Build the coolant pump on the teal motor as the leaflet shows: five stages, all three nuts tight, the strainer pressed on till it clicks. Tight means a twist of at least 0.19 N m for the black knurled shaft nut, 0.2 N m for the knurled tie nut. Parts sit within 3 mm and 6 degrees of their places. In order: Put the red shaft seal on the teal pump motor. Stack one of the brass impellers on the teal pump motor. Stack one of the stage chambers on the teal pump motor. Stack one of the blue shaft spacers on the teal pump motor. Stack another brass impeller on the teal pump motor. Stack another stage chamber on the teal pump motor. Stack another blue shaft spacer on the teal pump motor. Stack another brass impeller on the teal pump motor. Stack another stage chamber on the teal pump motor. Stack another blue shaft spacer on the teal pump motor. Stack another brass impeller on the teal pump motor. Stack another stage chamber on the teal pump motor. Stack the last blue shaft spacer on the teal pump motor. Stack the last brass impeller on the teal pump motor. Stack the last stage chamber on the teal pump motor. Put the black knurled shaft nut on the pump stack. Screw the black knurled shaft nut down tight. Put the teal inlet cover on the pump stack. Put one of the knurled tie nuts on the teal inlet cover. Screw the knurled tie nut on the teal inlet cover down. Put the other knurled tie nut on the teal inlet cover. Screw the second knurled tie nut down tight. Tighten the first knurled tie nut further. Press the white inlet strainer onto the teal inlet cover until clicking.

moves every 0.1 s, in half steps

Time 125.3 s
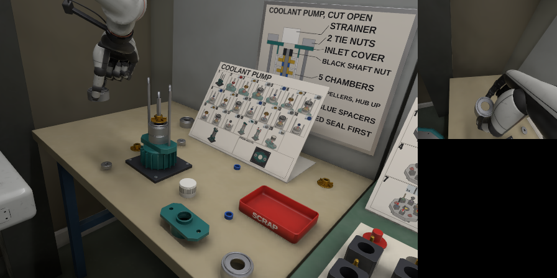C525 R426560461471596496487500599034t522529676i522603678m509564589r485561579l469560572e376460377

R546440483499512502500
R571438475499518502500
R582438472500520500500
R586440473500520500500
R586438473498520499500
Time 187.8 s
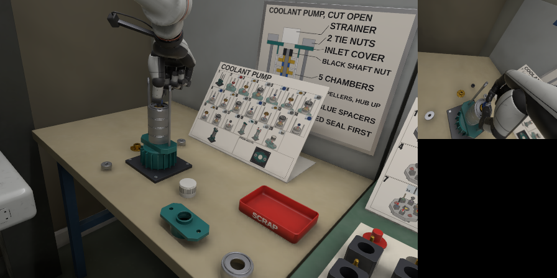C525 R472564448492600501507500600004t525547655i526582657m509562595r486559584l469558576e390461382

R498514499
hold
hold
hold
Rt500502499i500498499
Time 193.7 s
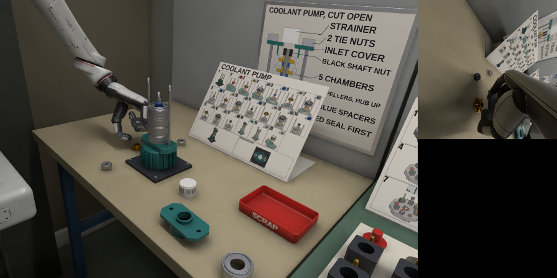C525 R450607472512588455597499524014t524541655i525591657m509562605r486557594l470555584e389473420

R504522499
R502516499
R501508498
hold
hold
Rt500503500i500497500
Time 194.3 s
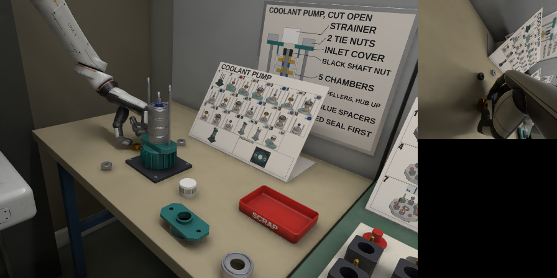C525 R450611472512588455597499524014t524541655i525591657m509562605r486557594l470555584e390474423

Rt500505500i500495500
Ri500495500
Rt500503500i501494500
Rt500502500i501494500
Rt500502500i501494500
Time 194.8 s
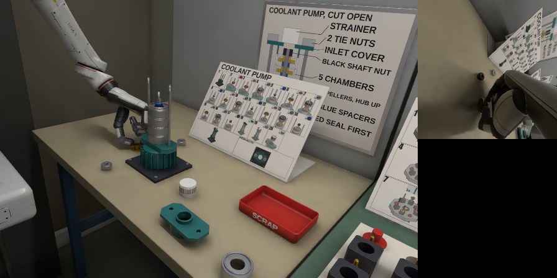C525 R450610472512588455597499525004t524547655i526584657m509561605r486557594l470555584e390474423

Rt500498500i500494500
Rt500502498i500496497m500500499r500500499l500500499
Rt500504498m500500497r500500497l500501498
Rt501507498i501496498m500500496r500500496l500501497
Rt501507498m500500496r500501496l500501497
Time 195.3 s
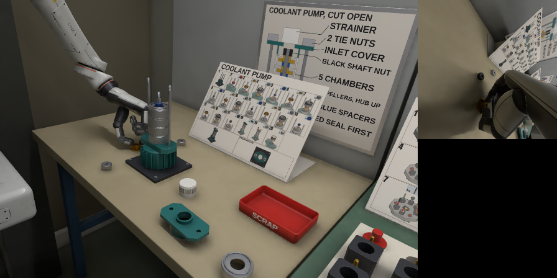C525 R450610472512588455597499525004t524546655i526582657m509562601r486557590l470556582e390474423

Ri501494498m500500497r500501497l501500497
Rt501508497m500501497r500501497
R501498498i501493497m500501497l500500498
R501486498t501509497r499501498l500501498
R501470498
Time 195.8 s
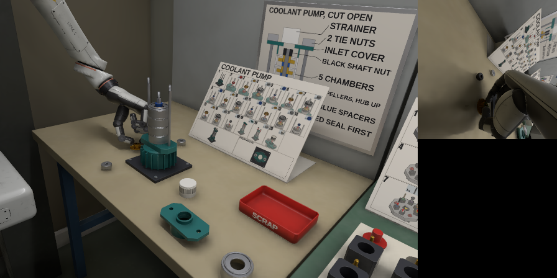C525 R450609472512588455597499525004t524547655i526582657m509563597r486559586l469557578e390474422

R503452497t501510496i501491496m500500498r500501498l500501498
R507442496
R518436494499500502500t501511495i502490495m500500497r500500498l501500498
R529430493
R539420492t501512495i502489494m500500498r499501498
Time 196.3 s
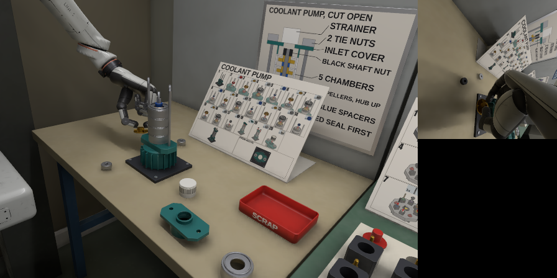C525 R455592471512589455597500525004t524547655i526582658m509563594r486559584l470558576e388469413

R546412490t501513494i502488493l500501499
R551408489
R551408489t502514494i503487493m500501498r500501498l500501498
R549408488
R551406489501498498500t502515493i503486492m500501498r500501498
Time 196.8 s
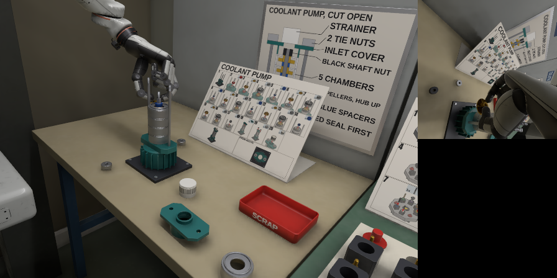C525 R468567468511589455597500525004t524547655i526582658m509564591r486560581l469559574e387464402

R551408489
R549408486
R538414473
R524420457
R497442433498498499500
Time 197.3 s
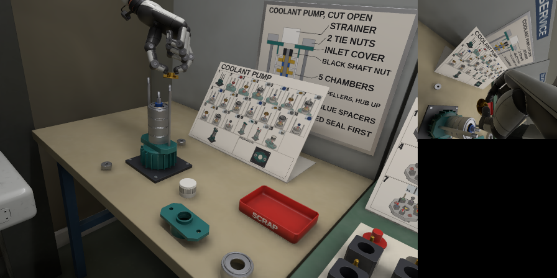C525 R478544461512589456597500526004t524547655i526582658m509564590r486561581l469559573e386462393

R475470417m500500499r500501498l500500499
R467508423
R474534443
R485544469
R495536488
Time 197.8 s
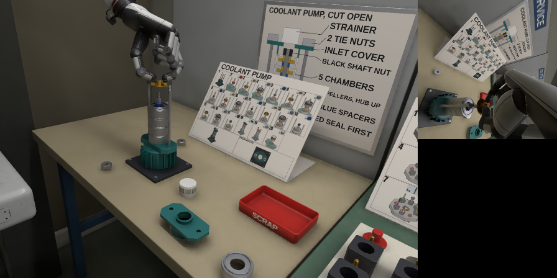C525 R472549446513588455596500527004t524547655i526582658m509564589r486561579l468559572e377460380

R500520500500500500500
R500506500
hold
hold
R499504498510504501500
R499508496520508503500
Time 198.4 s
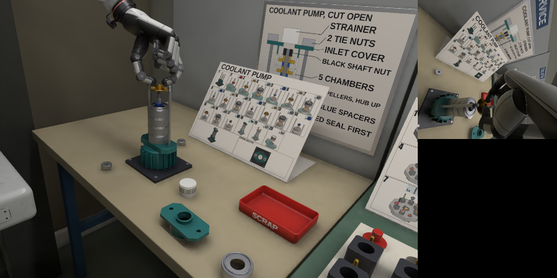C525 R472552446512590458597499526004t524547655i526582658m509564589r486561579l468559572e377460380

R500514494524508502500
R500516494524504502500
R498520493
R499518496
R500518500498500499500
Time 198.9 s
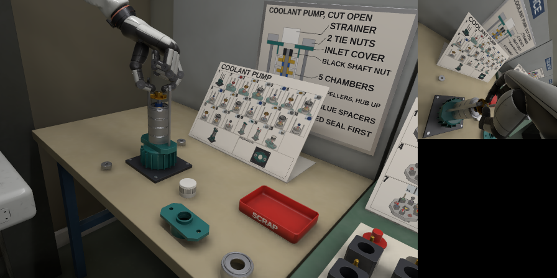C525 R472557446509595471598498522004t524547655i526582658m509564589r486561579l468559572e375460376

R499516502492500498500
R499514502488500497500
R500508500488500499500
hold
R501500498
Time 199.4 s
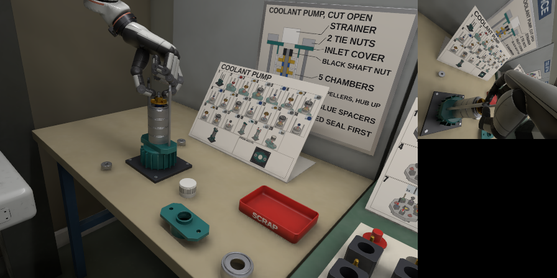C525 R472560446510593463598498522004t524547655i526582658m509564589r486561579l468559572e378460380

hold
hold
hold
hold
R499500498
hold
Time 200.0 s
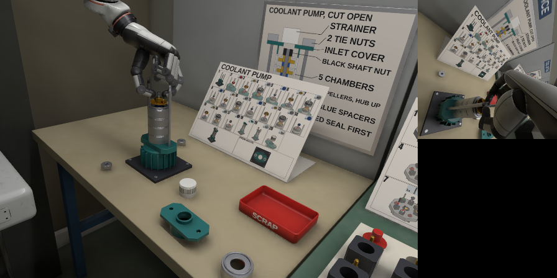C525 R472560446510593464598498522004t525547655i526582658m509564589r486561579l468559572e378460380

hold
Rt502511495i502489494
Rt500504498i500496498
Rt500499500i500501500
Rt500498500i500502500
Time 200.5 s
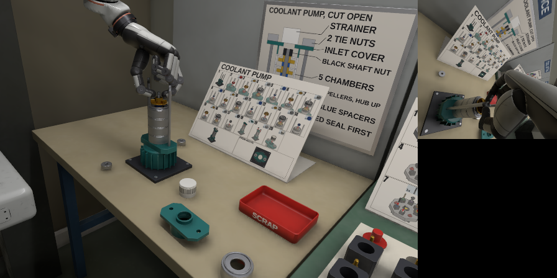C525 R472560446510593464598498522005t525547655i526582658m509564589r486561579l468559572e378460380

Rt500497500i500503500
Rt500497500i500503500m500500501r500500501l500500501
Rt500494499i499508499m500499507r500499502l500499502
Rt500496499m500497510r500497508l501497507
Rt500499499i499505499m500498511r500498505l501498504
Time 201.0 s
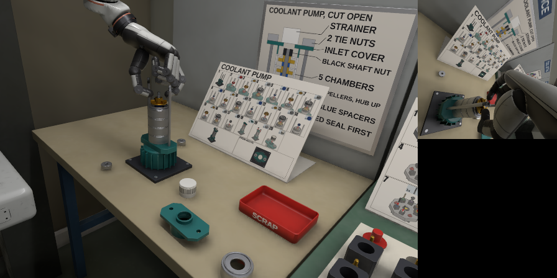C525 R472560446510593464598498522014t525541654i525591657m509561598r486559585l469557577e378460380

Rt500501500i499501500m500500508r500498508l502498507
Rm500501505r500498507l501499506
R500484500r500499506
R500470500r500500503
R499462498m500500501l501500501
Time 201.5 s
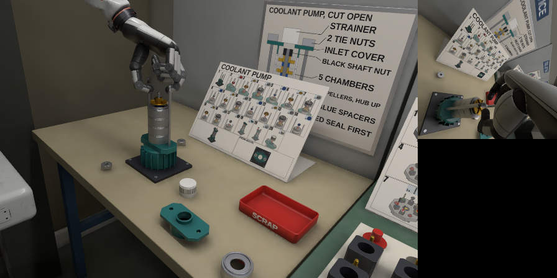C525 R472556446510593464598498522014t525542655i525592657m509562605r486557593l469555584e377460379

R499466498r500500501
R501478498
hold
hold
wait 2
Rt500496505i498506507
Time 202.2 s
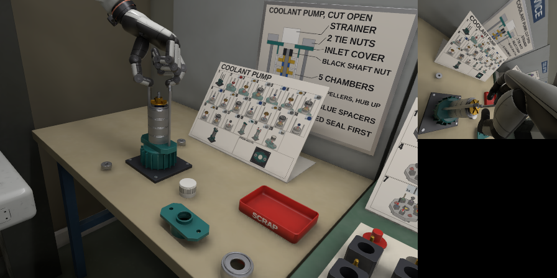C525 R472553446510593464598498522014t525542655i524592657m509562605r486557594l470555584e376460378

Rt500481518i497523519
Rt499461521i496543519
Rt498456514i499541510
Rt498466503
Rt498484498i501512498
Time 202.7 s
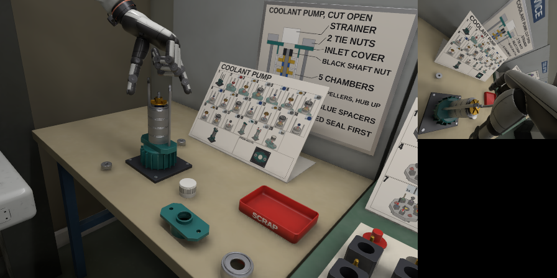C525 R472553446510593464598498522092t522489677i521643678m509562605r486557594l470555584e376460378

Rt499492498
hold
hold
hold
R500482500t500502501i500490502
R501466498t500508501i500485502
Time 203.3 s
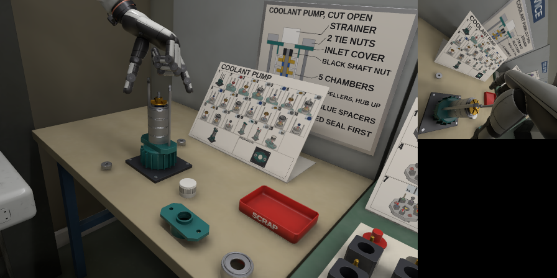C525 R472552446510593463598498522098t522484675i521645677m509562605r486557594l470555584e376460378

R503446490500498500500t500512501i500483501
R508438479502496501500t500513501i500487500
R517452459505484503500i500488500
R527480437509474506500i500487500
R538504419511472507500t499503498i500489500
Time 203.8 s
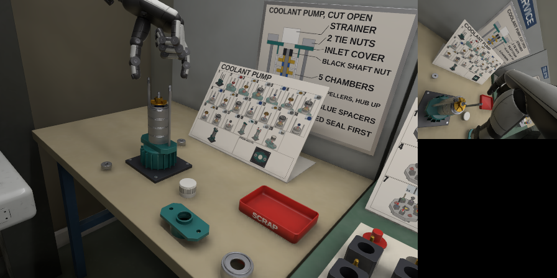C525 R476540438511594468594500533070t522500677i521620678m509562605r486557594l470555584e368460369

R542520412511476505500t500509499i500495500
R542536412508484502500t500512500i500497500
R542546414504490499500t500513500
R541554416502494499500t500502500i500497500
R539556417502496499500t500507500i501491499m500500498r500500498l500501498
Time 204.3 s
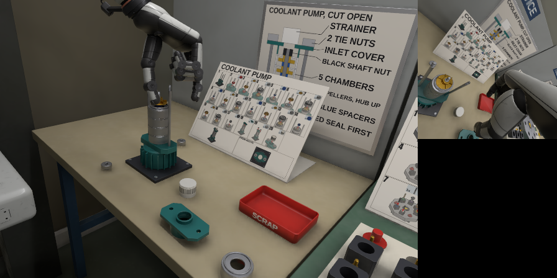C525 R487550415512596475588501547052t521514677i521613678m509562605r486557594l470555584e361461370

R539556417502496499500t500504500i500501500m499500500r500499500l500500501
R541554418502494501500t500505500i500503500m500500501r500500501l500500501
R541556416502494501500t500502500m500500501
R541556416501494498500
R539554417501496498500t500501500
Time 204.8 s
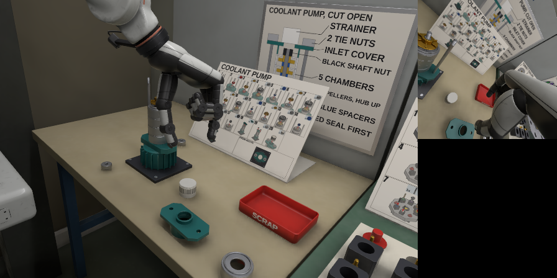C525 R498565394513597479585500553047t521519677i522613678m509562605r486557594l470555585e371460376

R539554417500496500500
R539556417502494501500
R538556419502494501500
R539556417500494500500
R538554419501494498500
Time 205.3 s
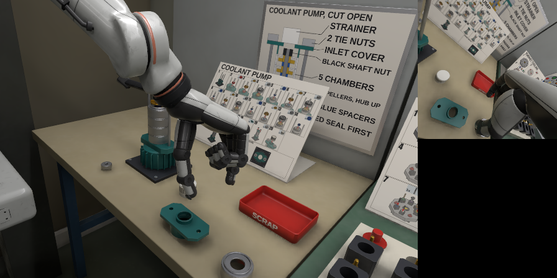C525 R509580371513597481582500557047t521520677i522613678m509562605r486557594l470555585e391461374

R538554421501494498500
R538554421500496500500
R536554429502496501500
R530552440502494501500
R518546463
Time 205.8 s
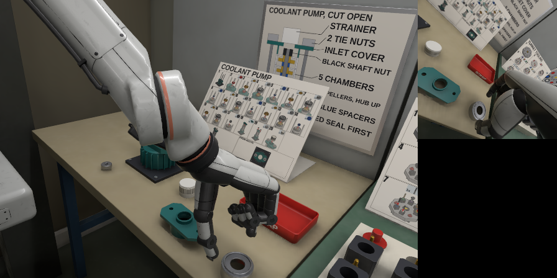C525 R520595351513598484579500562047t521520677i522613678m509562605r486557594l470555585e411468363

R506534487499500498500
R499518498
hold
hold
hold
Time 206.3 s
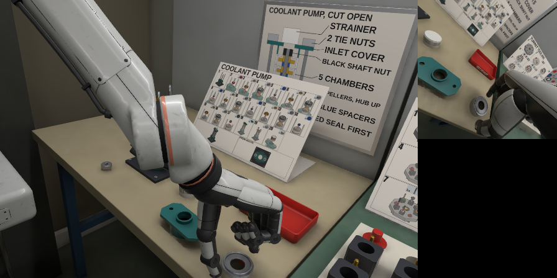C525 R521600349514598484579499562047t521520677i522613678m509562605r486557594l470555585e415470362

hold
hold
R498498506
hold
hold
hold
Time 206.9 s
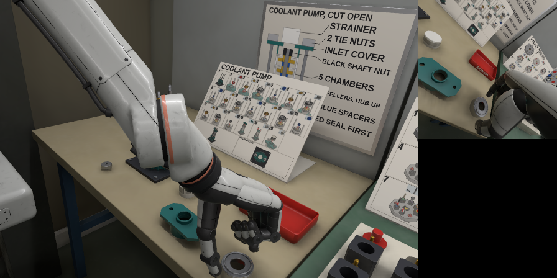C525 R521600349514598484579499562047t521520677i522613678m509562605r486557594l470555585e414470362

R503510505
R506524508
R505532505
R501526502
R499514502
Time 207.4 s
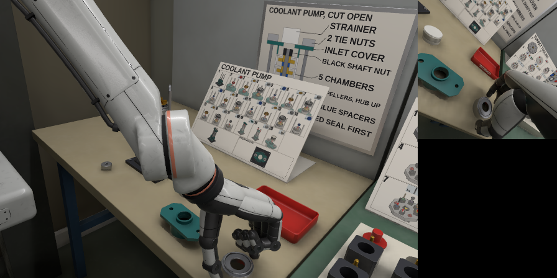C525 R522606350513598484579500562047t521520677i522613678m509562605r486557594l470555585e418473361

hold
hold
hold
Rt500505500i500495500
hold
Rt500505500i500496500
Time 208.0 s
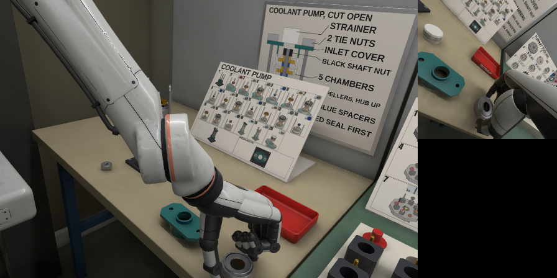C525 R522607351514598484579499562041t521523677i522609678m509562605r486557594l470555585e419473361

Rt500504500i500496500
Rt500504500i500496500
Rt500504500i500496500
Rt499500500i500496500
Rt500505500m500500499r500500499l500500499
Rt501511499i501491499m500500496r500500496l501500496
Rt501516497i501487497m500500495r500500496
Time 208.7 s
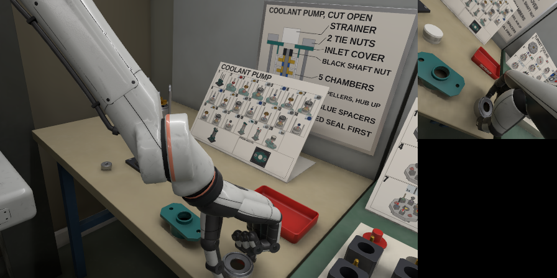C525 R522607351514598484579499562034t521528677i522604678m509562604r486557592l470556583e419473361

Rm500500495r500500496l501501496
Rt501516497i501485497m500500496r500500496l501501496
Rm500500496r500500496
Rm500500496r500501496l500501497
Rm500500496r500501496l500501497
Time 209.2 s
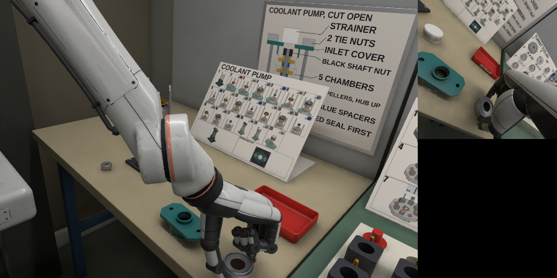C525 R522607351514598484579499562032t521529676i521604677m509562596r486557586l470557577e419473361

R498490501m500500496r499501496l500501497
R498474501m500500496r499501496l500501497
R496458507
R491448518m500501497r500502498l500501498
R481446534
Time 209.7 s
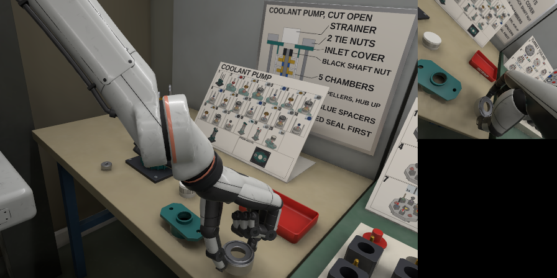C525 R521599352514598484579499562033t522529676i521604677m509562590r486559581l469559573e414470363

R470442552500502500500
R464440567500504500500m500501500r499502499
R459436576
R459436578499502502500
R459434578
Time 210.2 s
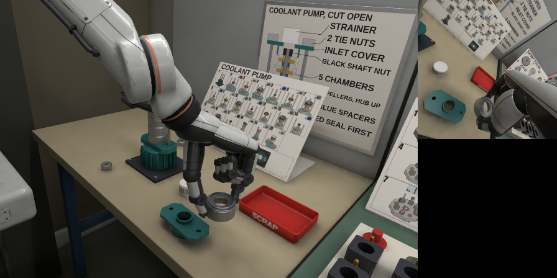C525 R512583370514598483580499560033t522529676i521604677m509564589r485561580l469559572e395462372

R459434578501502502500
R459436576502504501500
R459438576
R459436578501502502500
R459434578501502502500
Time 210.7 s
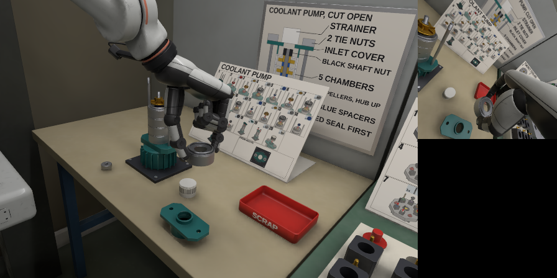C525 R500566391513598483582499557033t522529676i521604677m509564589r485561580l469559572e374460376

R460434578499502502500
R459434578499504502500
R459434576
R461434577501502502500
R460436578501502502500
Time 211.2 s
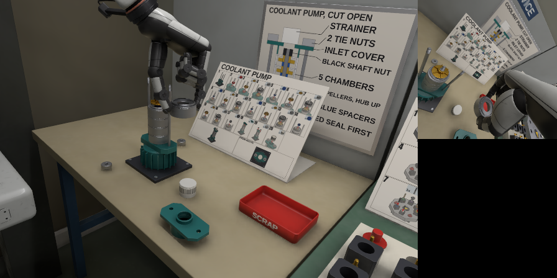C525 R489549412513598482584499555033t522529676i521604677m509564589r485561580l469559572e360461372

R460436578501502502500
R460434578501502502500
R459436578501502502500t499515498i502484498
R458440580502504501500
R458466582
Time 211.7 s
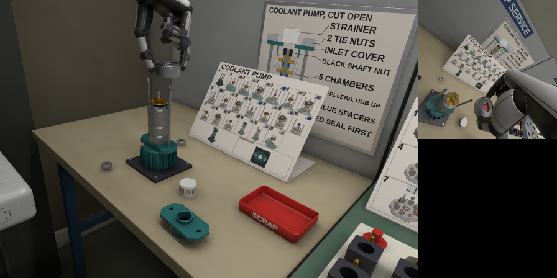C525 R477532433512598482585499552034t520529677i521604678m509564589r485561580l469559572e359462365

R458506582501502502500
R466546565
R480572538
R492572514501500502500t502516497i502485497
R499554504
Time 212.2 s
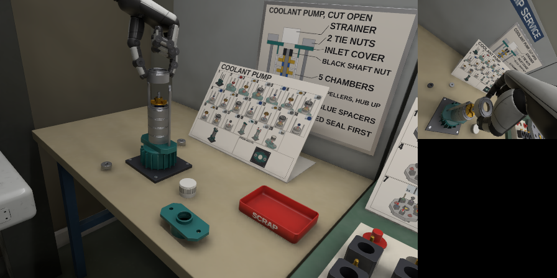C525 R470543448511598482586500551034t520529677i521604678m509564589r485561580l469559572e365461367

R500532500
hold
hold
hold
R501498498
hold
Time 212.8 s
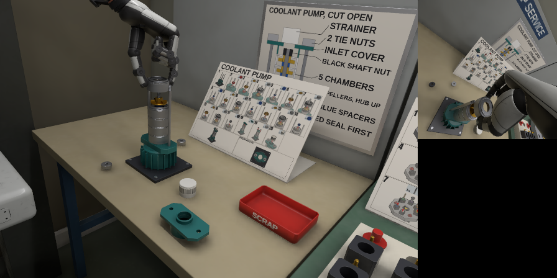C525 R470547448511598482586500551034t521529677i522604678m509564589r485561580l469559572e366460367

R501500496
R503500497
hold
hold
hold
R500504500
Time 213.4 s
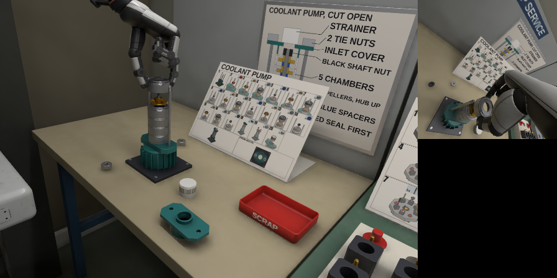C525 R471548447511598482586500551034t521529677i522604678m509564589r485561580l469559572e366460367

R500512500
R500520500
R501522498
R501522498
R501522498
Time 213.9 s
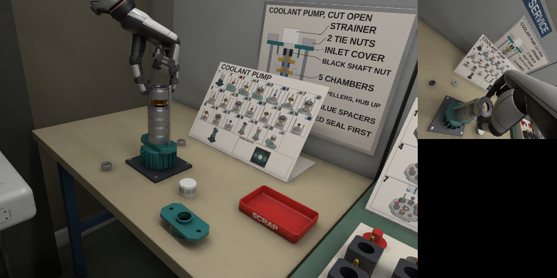C525 R471553447511598482586500551034t521529677i522604678m509564589r485561580l469559572e367460369

R500522500
R498522499
R499518498
R501512498
hold
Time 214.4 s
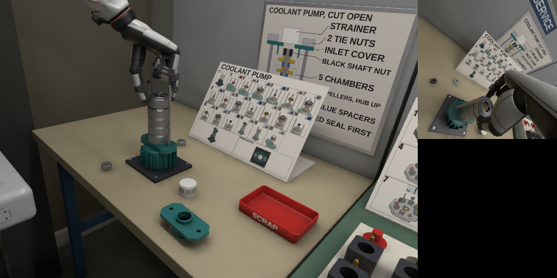C525 R471559447511598482586500551034t521529677i522604678m509564589r485561580l469559572e368460370

hold
hold
R498500499
Rt501512498i501489498
R501500498t500504499i500496499
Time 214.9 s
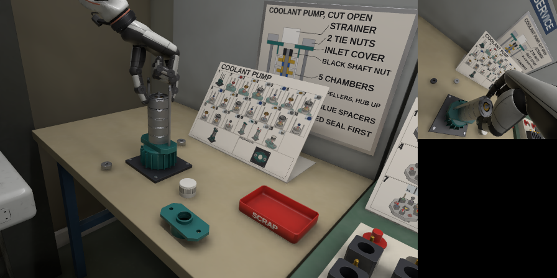C525 R471559447511598482586500551034t521529677i522604678m509564589r485561580l469559572e368460370

Rt500499500i500501500
Rt500499500i500501500
Rt500498500i500501500
Rt500498500i500502500
Rt500494500i500505500m500499502r500499502l500499502
Rt500493500i500507500m500499508r500500505
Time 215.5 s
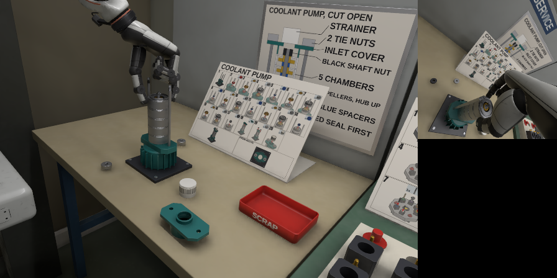C525 R471559447511598483586500551040t521525677i521608678m509564590r485561580l469559573e368460370

Ri500505500m500497510r500498505l501497507
Rm500499510r501495506l501499504
Rm500500507r500497506l502497505
Rm500501505r500498505l501498504
R500498500l501498504
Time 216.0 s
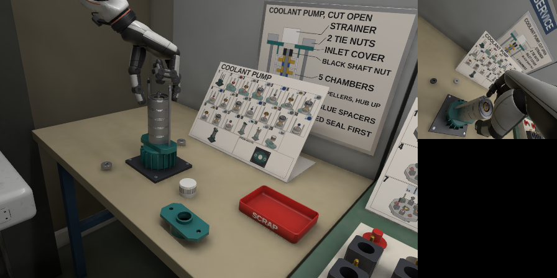C525 R471559447511598482586500551047t521519677i521613678m509562604r486556590l470555581e368460370

R500490500r500500503
R498482499l500501502
R499468498r500501502
R501458498l500501501
R500462500r500501501
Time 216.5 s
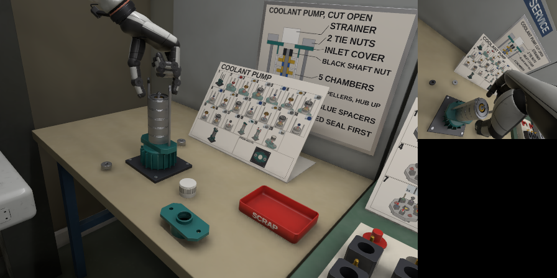C525 R471553447511598483586499551047t521519677i521613678m509562605r486557593l469555584e367460368

R500476500
hold
hold
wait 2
Ri500502500
Rt500492501i499511501
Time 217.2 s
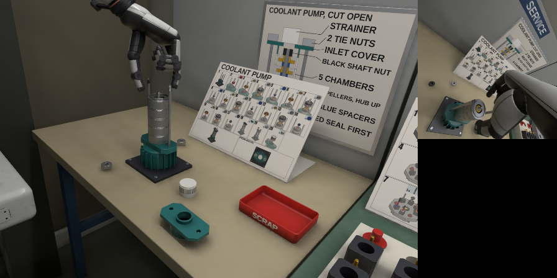C525 R471550447511598483586500551047t521519677i521613678m509562605r486557594l469555584e366460368

Rt500480501i499523501
Rt501475500i500524499
Rt501476498i501521497
Rt500484497i501513497
hold
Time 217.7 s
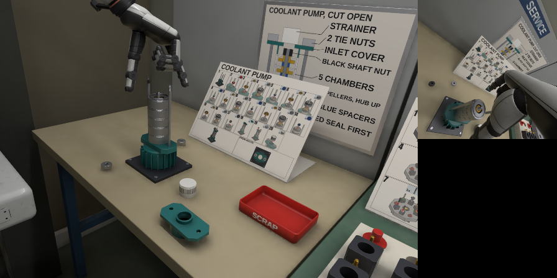C525 R471550447511598482586500551097t521487676i521647677m509562605r486557594l469555584e366460368

hold
hold
hold
R501484502t500507502i500492502
R505470505500498500500t500513502i500485502
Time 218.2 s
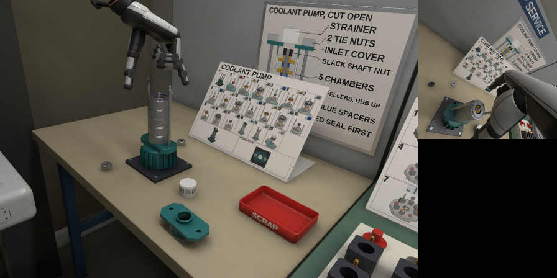C525 R471548448511598483586500551094t521488676i521643677m509562605r486557594l469555584e366460368

R508470510500490500500t500516501i500483501
R509480515499482502500t500512500i500487500
R511488520499472504500t500509499i500488500
R513492522501466504500t500511500i500486500
R516492525501464504500t500513500i500487499
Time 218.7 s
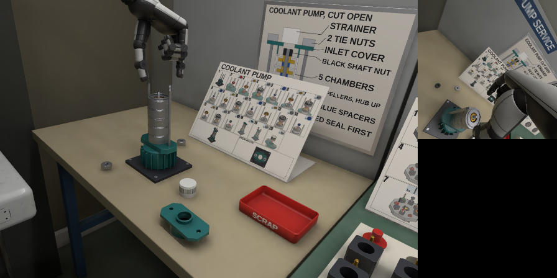C525 R474543453512598484572502569060t521509677i521618678m509562605r486557594l469555584e368460370

R516492527501464504500t500512500i500487491
R517494529501464504500t500510498i501487482
R517494529503464505500t500509493i502489482
R517492529503464505500t501510485i502491489
R518494527501464504500t501507484i501497496
